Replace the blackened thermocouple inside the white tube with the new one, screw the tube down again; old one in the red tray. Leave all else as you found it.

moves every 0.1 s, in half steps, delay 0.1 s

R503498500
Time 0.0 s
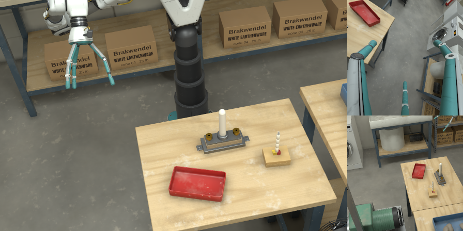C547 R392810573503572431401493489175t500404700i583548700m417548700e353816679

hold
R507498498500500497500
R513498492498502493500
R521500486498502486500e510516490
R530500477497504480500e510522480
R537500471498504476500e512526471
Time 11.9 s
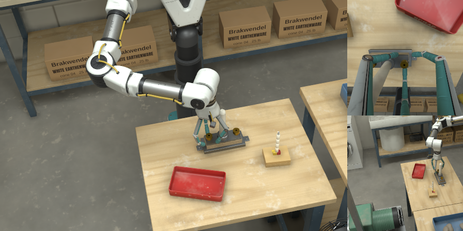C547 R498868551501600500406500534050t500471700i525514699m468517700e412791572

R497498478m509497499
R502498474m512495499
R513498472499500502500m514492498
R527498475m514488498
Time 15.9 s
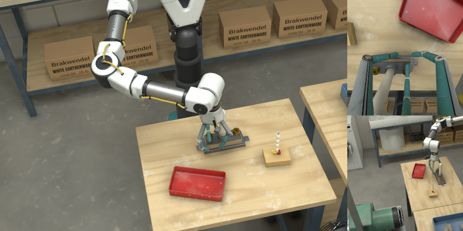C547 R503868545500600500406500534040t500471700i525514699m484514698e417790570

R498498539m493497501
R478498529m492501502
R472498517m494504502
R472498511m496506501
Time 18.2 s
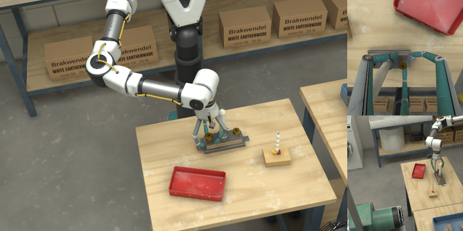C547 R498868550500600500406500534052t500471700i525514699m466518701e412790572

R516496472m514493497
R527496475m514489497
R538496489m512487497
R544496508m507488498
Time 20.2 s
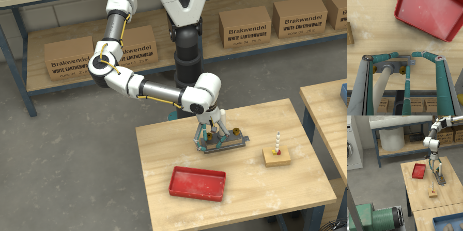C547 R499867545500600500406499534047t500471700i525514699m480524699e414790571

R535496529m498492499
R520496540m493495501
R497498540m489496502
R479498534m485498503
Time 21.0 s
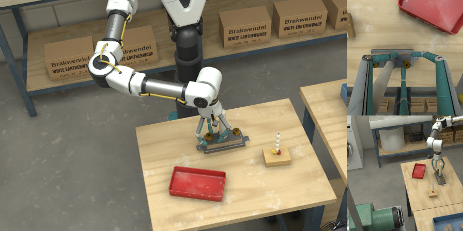C547 R500867552500600500406500534049t500471700i525514699m467512700e414791571

R486498489m504502500
R492498484m506501500
R497498478m509501499
R505496474m512499498
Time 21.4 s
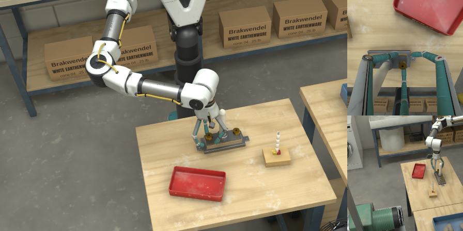C547 R497867549500600500406500534053t500471700i525514699m463518701e412790572

R516496472m515497498
R528496473m517492497
R540496487m515487497
R545496507m510489497
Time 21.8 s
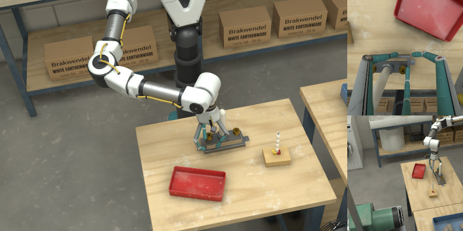C547 R499867545499600500406499534048t500471700i525514699m477525699e414790571

R538496529m505488498
R520498540m496494501
R495498539m492500502
R478498529m491503502
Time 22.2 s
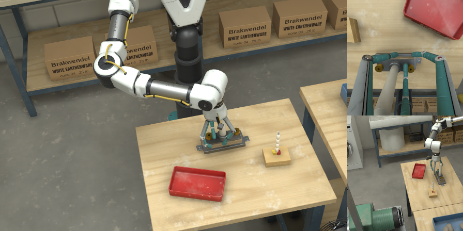C547 R504867550500600500406500534041t500471700i525514699m480511698e418791570

R472498517
R473498509m497505501
R480500517m499507501
R485502526m501507501
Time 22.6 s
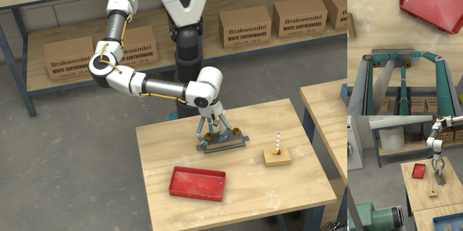C547 R501867552500600500406500534046t500471700i525514699m471510699e414791571

R491504528m503505500
R497502523m502501500
R501500516m501498500
hold
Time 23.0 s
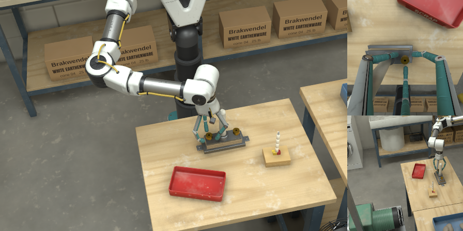C547 R499868556500600500406500534047t500471700i525514699m474517700e411791572

hold
hold
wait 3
R505494484
R507492468
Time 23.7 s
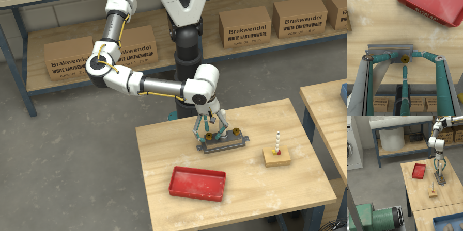C547 R499868556500600500406500534046t500471700i525514699m474515700e411791572

R501492466
R493496477
R489496482m503499499
R492496481m506498499
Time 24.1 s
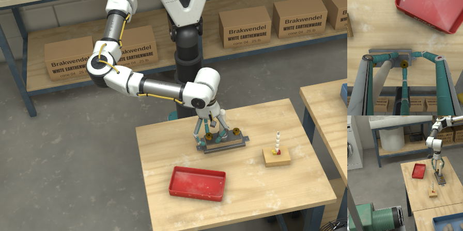C547 R498867551500600500406500534049t500471700i525514699m469517701e412791572

R497496478m508497498
R505498474m511495498
R516498472m513493497
R529496475m513489497
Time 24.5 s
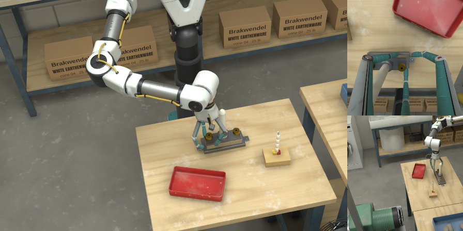C547 R497867547500600501406499534052t500471700i525514699m469523701e412790572

R541496489m511487497
R545496507m506488498
R541496529m500491499
R526496542m494500501
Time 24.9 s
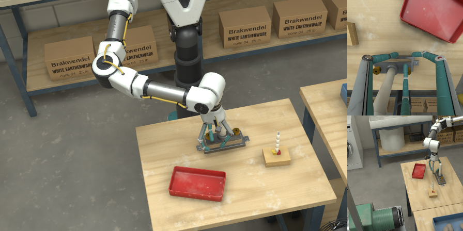C547 R503867546500600500406500534040t500471700i525514699m483512697e418790570

R505498549m492503502e486496502
R485498549e471498505
R471500538
R467504530
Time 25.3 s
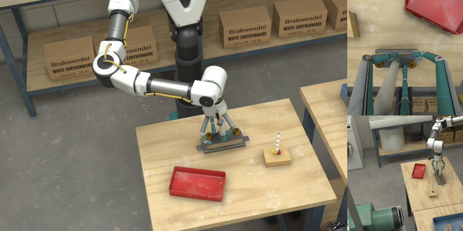C547 R504867553500600500406500534045t500471700i525514699m475514699e418790570

R471504518
R480502513
R490500507
hold
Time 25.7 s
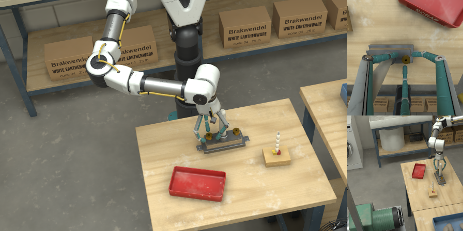C547 R499868556500600500406500534045t500471700i525514699m475514699e412790572

hold
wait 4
R500496503500506500500t500505500i496498500m504498500
R500494503500516500500
R500496503500544500500t500505500i496497500
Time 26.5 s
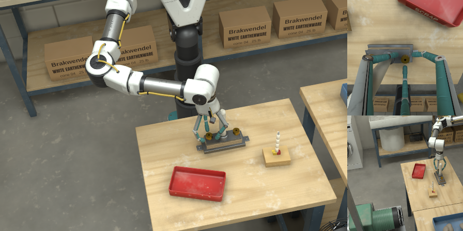C547 R499868556500600500406500535043t500472700i524514699m476514699e411790572

R502496501500574500500t500503499i497498499m502499499
R503498502500598500500t500509497i489494497m511494497
R502498504500612500500t500502500i498499500m502499500
R502498504500616500500t500508498i490495497m509495498
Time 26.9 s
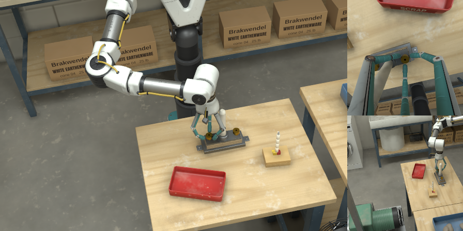C547 R499868556500600500425500566028t500480698i518510698m482510698e411792572

R500498503500612500500t500496502i504503502m495502502
R500498503499578502500m496502502
R500498503499542502500t500495502m494503502
Rt500498500i501501500m498501500
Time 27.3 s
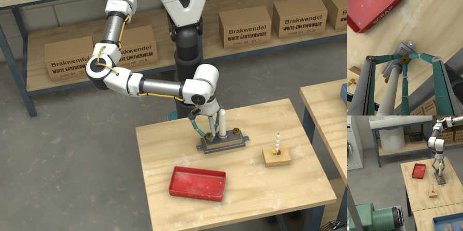C547 R498868556500600500479500598030t500478700i519511700m482510699e411795573

Rt500500499
hold
Rt500501500
R503498502500498500500t500504500i495497500m504498500
R503498502500494500500
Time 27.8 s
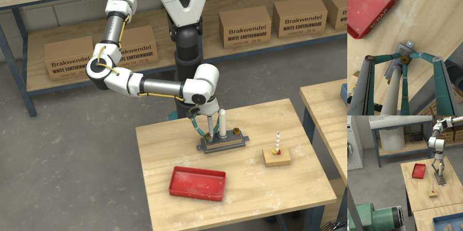C547 R498868556500600500485500599032t500478699i519511700m480511699e411795573

R502498504500490500500t500505500
R500496503500488500500t500501500i496497500m504498500
R500496503500472500500t500499500i500499500
R500498503500442500500t500502499i498499499m501500500
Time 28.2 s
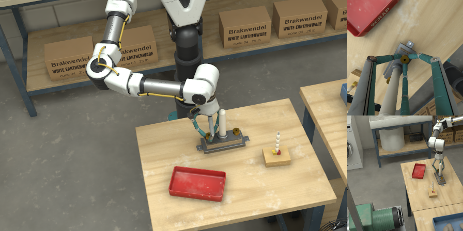C547 R498868556500600500479500598024t500480700i515509700m485509699e411795573

R502498501500412500500t500509497i491495496m507496497
R502498501500392500500t500514496i483490493m514492494
R503498502500384500500t500515495i483488493m517490493
R502496504500382500500t500511497i487490495m514493495
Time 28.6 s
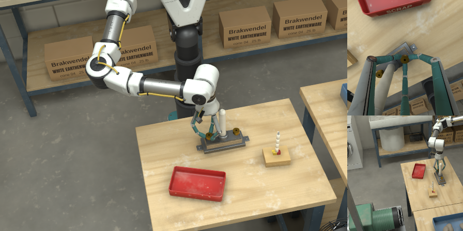C547 R498868556500600500434500575020t500482699i513509699m486508699e411793573

R502494504500404500500
R502492504500440500500t500511497i485489494m514492495
Rt500513496i483488493m516491494
Rt500515495i480487492m518490493
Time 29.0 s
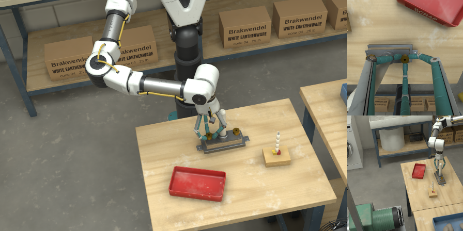C547 R498868556500600500406500533020t500482699i514509699m487508699e411791572

Rt500516495i479487491m519489492
hold
hold
R502496504500506500500t500508497i489493496m509494496
R502498504500516500500t500499500i500499500m500499500
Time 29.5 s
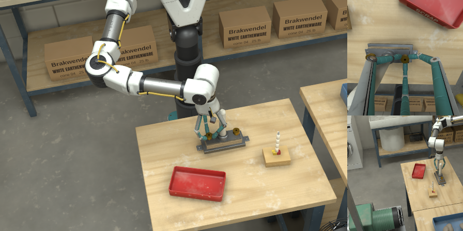C547 R498868556500600500405500532020t500483699i514509699m487508699e411790572

R502498504500546500500i501500500m499500500
R503498502500576500500t500498500i501501500m499501500
R502498501500602500500t500498500i500501500m498501500
R500500503500614500500t500497500i500501500m498501500
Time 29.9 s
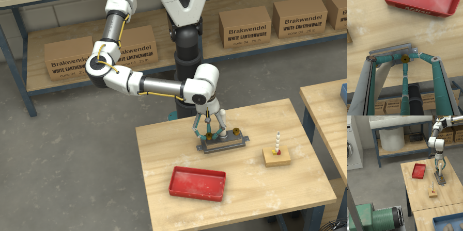C547 R499867556500600500419500558025t500480699i517510700m486509699e411791572

R500498503500620500500t500499500i501501499
R500498503499614502500i502501499m498501500
R502498501499580502500i502501500m498501500
R502498501499542502500m498501500
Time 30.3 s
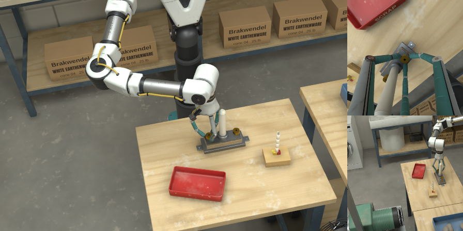C547 R499867556500600500479500598029t500479699i518511699m483511699e412795573

Rt500499500m498500500
hold
R502498504t500499501
hold
R502498504500498500500t500504500i496497500m504498500
R500498503500494500500t500505500
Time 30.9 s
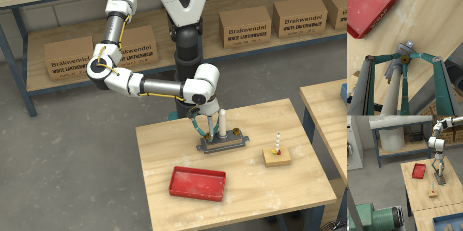C547 R499868556500600500485500599032t500477700i519511700m481511699e412795573

R500498503500490500500t500505500i496497500
R500498503500490500500t500499500i496498500m503498500
R502498504500472500500t500503499i497498499
R502498504500442500500t500510497i490494496m510495497
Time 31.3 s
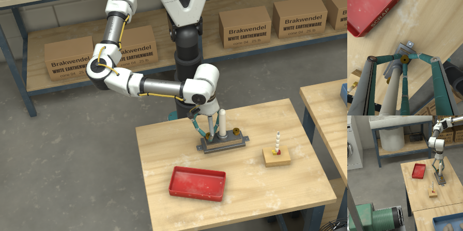C547 R498868556500600500480500598023t500480700i515509700m485508699e411795573

R502498501500412500500t500517494i483490492m517491493
R502498501500392500500t500518494i480488492m519490492
R502496504500384500500i481487492
R502496504500382500500m519490492
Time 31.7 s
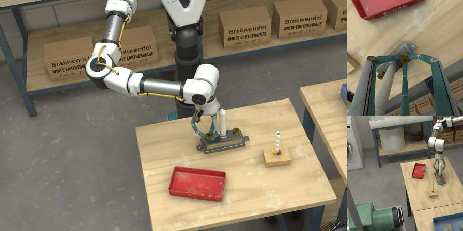C547 R498868556500600500441500581020t500483699i513509699m486508699e411793573

R502496504500402500500
R502492504500440500500
hold
R502492504
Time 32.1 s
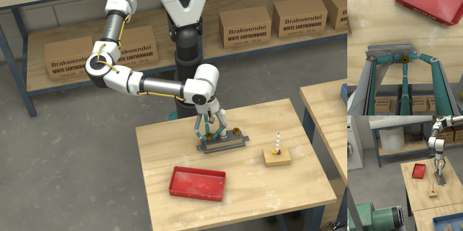C547 R498868556500600500406500534020t500483699i514508699m487508699e411791572

hold
hold
R502494504500506500500t500508498i490493496m509494497
R502498504500516500500t500501500i499500500m500500501
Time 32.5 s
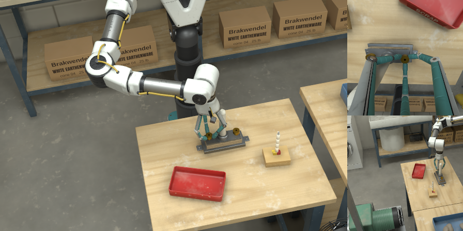C547 R498868556500600500405500531020t500483699i514508699m487508699e411791572

R502498504500546500500t500499500i501501500m499500500
R502498504500578500500t500499500i501501500m499501500e496504502
R500498503500602500500t500498499i501501499m498501499
R502498501500614500500t500497500m497501500
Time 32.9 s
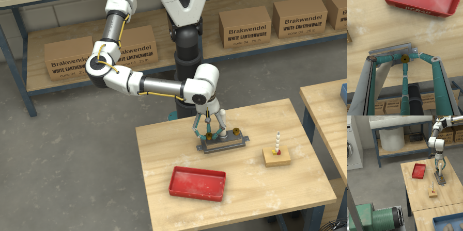C547 R499867556500600500419500558025t500481699i517510700m486509699e411791572

R502498501500620500500i501501500m498501500
R502498501500614500500i502502500m498501500
R500498503499582502500i502501500m498501500
Rm498501500
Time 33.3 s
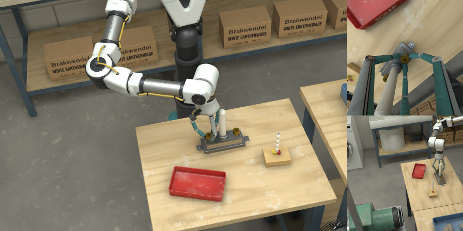C547 R499868556500600500479500598030t500478699i518511699m482511699e411794573

hold
R503498502
hold
hold
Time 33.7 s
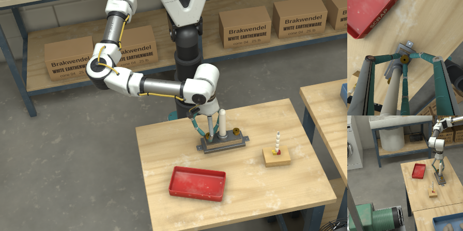C547 R499868556500600500485500599031t500478699i519511699m481511699e412794573

R500498503500496500500t500504500i496498500m503498500
R500498503500492500500
R500498503500490500500t500504500i497498500m503498500
R500498503500484500500t500499500i497498500m503498500
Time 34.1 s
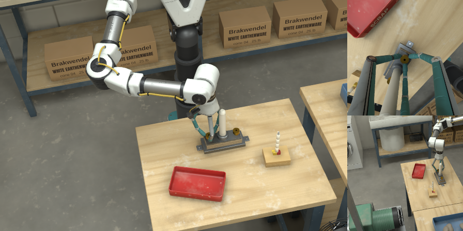C547 R499868556500600500482500598025t500480699i516509699m484510699e412794573

R500498503500458500500i497498500m503498500
R502498504500426500500t500501500i500499500m500500501
R502498501500400500500t500509498i494496498m507497498
R502498501500388500500t500516495i486491494m515492494
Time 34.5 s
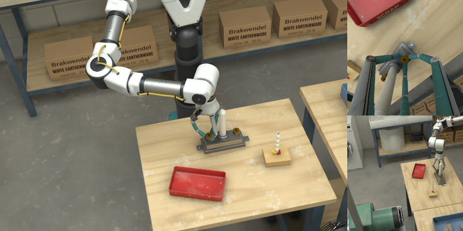C547 R498868556500600500455500589024t500480700i515509700m485508700e411793573

R502498501500384500500t500513496i487490494m513492494
R503496502500388500500
R502494504500420500500i488488494
R503490502i488488495
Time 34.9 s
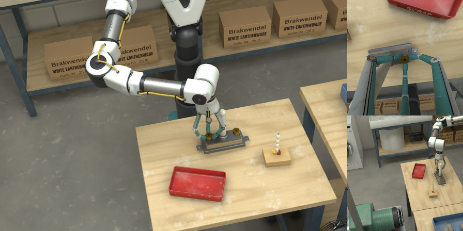C547 R498868556499600500409499542020t500482699i513510699m487508699e412791572

hold
Rt500513496i486486494m514492495
Rt500515495i484485492m516490493
Rt500516495i482484491m517489493
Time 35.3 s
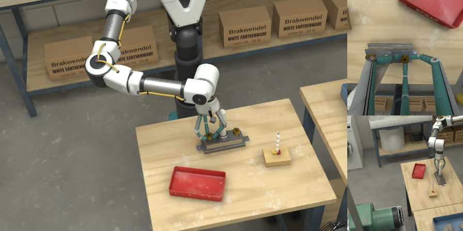C547 R498867556499600500405499532020t500482699i513510699m487508699e412790572

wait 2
R503496502498504499500t500508498i491492496m509494497
R503498502498514499500t500499500i500499500m499500500
R502498504500544500500i501500500m499500500
R502498504500578500500t500498500i501500500m499500500
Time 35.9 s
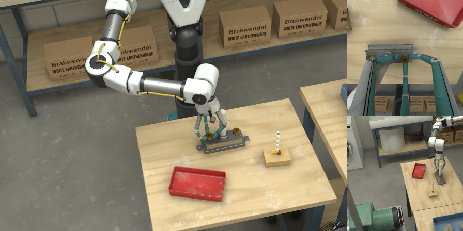C547 R498867556500600500406500534021t500482699i514510699m487509699e411790572

R500500503500602500500t500498500i501501500m498500500
R500500503500614500500t500497500i501501500m498501500
R500500503500620500500t500499500
R500498503500614500500i502501500m497501500
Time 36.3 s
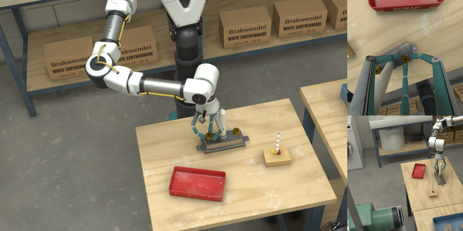C547 R499867556500600500436500577027t500479699i516511700m485510699e411793572

R500498503500580500500t500499500i502500500
R500498503500542500500t500499500m498501500
Rm499501500
hold
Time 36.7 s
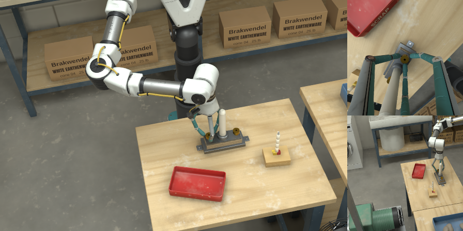C547 R499867556500600500483500599031t500478699i518512700m482511699e411795573

Ri501500500m499500500
hold
R502498501500498500500t500504500i495497499m504497500
R502498501500494500500
R502498501500492500500t500504500i496497500
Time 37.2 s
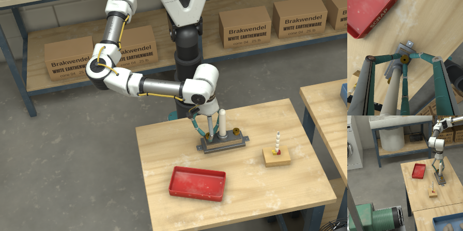C547 R499868556500600500484500599027t500480699i517510699m483510699e411795573

R502498504499490502500t500499500i497497500m504498500
R502496504499472502500t500505499i494496498m506496498
R502498504500440500500t500509497i489493496m511494496
R502498501500412500500t500512496i486492494m513493494
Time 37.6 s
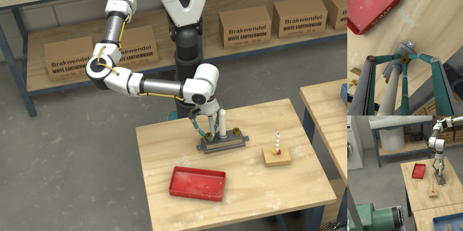C547 R499868556500600500473500596022t500481699i514509699m486507699e411795573

R502496501500392500500t500512496m513494495
R502496504500384500500i487491495m514494495
R502496504500382500500m515493495
R502494504500404500500i486490494
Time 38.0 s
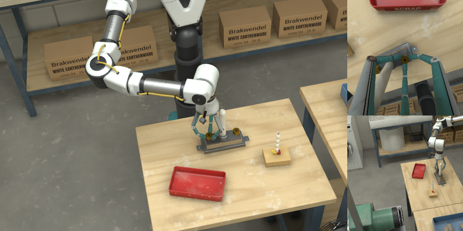C547 R498868556500600500422500562020t500482699i514509699m486507699e411792572

R502492504500440500500t500513496i484488493m516492494
Rt500515495i481487491m518490492
hold
R502492504
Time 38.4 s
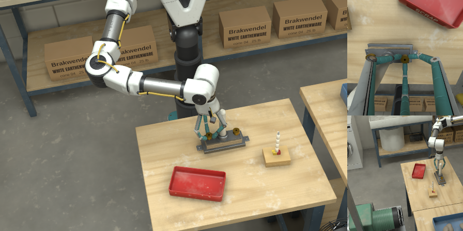C547 R498868556500600500405500531020t500483699i514509699m487507699e411790572

hold
hold
R502494504500506500500t500507498i490493496m509495497
R502498504500516500500t500500499i500500501m501500500
R503498502500546500500t500499500i501500500m499500500
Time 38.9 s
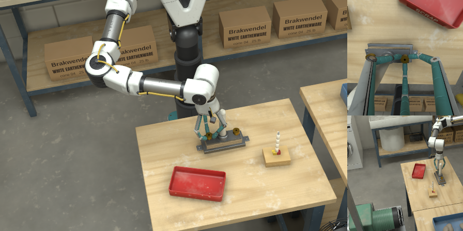C547 R498867556500600500405500532021t500482699i514509699m487507699e411790572

R503498502500578500500t500499500i501501500m498501500
R503498502500604500500t500498500i500501499
R500500503500616500500t500498500i500501499m498500499
R500498503499620502500
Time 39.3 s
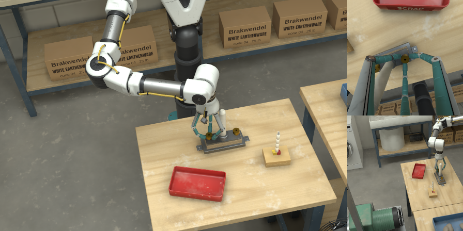C547 R499867556500600501430500571025t500480698i517510699m485509699e411792572

R500498503499614502500t500501500
R502498501499580502500t500501500i502501500m498502500e498506503
R502498501500542500500t500500501m498502501
hold
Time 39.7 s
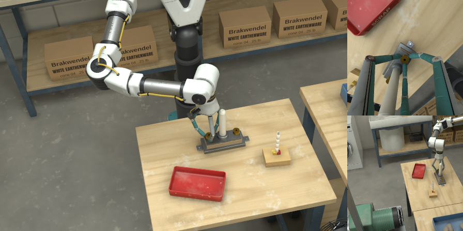C547 R499868556500600500482500598028t500480699i518511699m482510698e412795573

Rt500499500
Rt500499500
hold
R502498504500498500500t500504500i497498500m504498500
R502498504500494500500t500504500
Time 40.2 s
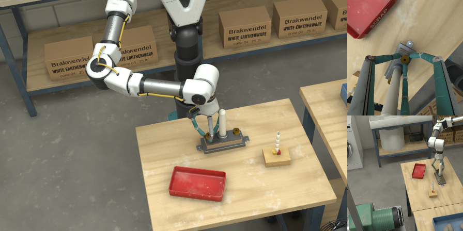C547 R499868556500600500485500599030t500478699i519511699m481511699e411795573

R500498503500490500500t500504500i497498500m504498500
R500498503500490500500t500499500i497498500m504498500
R500498503499472502500i497498500
R502498504499442502500i497498500m499500500
